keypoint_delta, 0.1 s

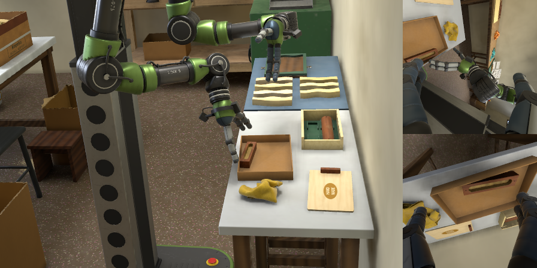R 63 739 1528, 37 93 6, 25 -16 96, 126, tips 0 -85 140, 12 84 141, -12 84 141. L 152 525 1641, -33 50 -80, -25 -86 -43, 126, tips 0 85 139, 12 -84 141, -12 -84 140. Base. Camera 826, -3 42 91, 100 7 0

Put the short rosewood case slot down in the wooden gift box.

R500500499500500501500500501t500500500i500500500m500501500 L500500500500500499500500499t500500500i500500500m500500500 B499536512
